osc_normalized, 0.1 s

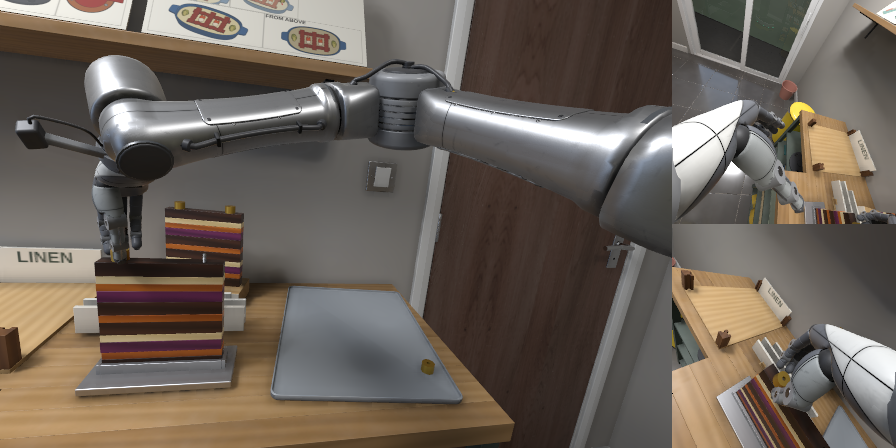R 741 -24 217, -1 -2 -100, 99 -15 0, 31, tips 15 27 134, 25 74 136, 6 76 135, -11 74 132. L 574 230 371, 64 -49 -59, -36 -87 34, 104, tips 9 10 133, 25 -112 135, 7 -113 135, -11 -113 131. Base. Camera 195 89 386, 66 -72 -21, -72 -69 9

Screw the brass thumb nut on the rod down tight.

[-0.002, -0.007, 0.001, -0.004, -0.005, 0.321, 0.39, 0.000, 0.000, 0.000, 0.000, 0.000, 0.000, 0.000, 0.000, 0.000, 0.000, 0.000, 0.000, 0.000, 0.000, 0.000, 0.000, 0.000, 0.000, -1.00, 0.000, 0.000, 0.000, 0.000, 0.000, 0.000, 0.000, 0.000, 0.000, 0.000, 0.000, 0.000, 0.000, 0.000, 0.000]
